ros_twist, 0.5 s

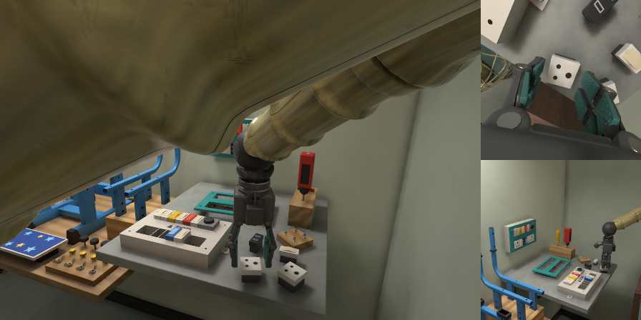R 539 -364 61, 0 0 -100, 51 -86 0, 58. Base. Camera 104 -576 394, 84 48 -25, 50 -87 3

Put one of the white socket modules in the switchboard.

twist: {linear: {x: 0.000, y: 0.000, z: -0.033}, angular: {x: 0.00, y: -0.01, z: 0.00}}
gripper: {position: 0.058}
cmd_vel: {linear: {x: 0.000, y: 0.000}, angular: {z: 0.000}}
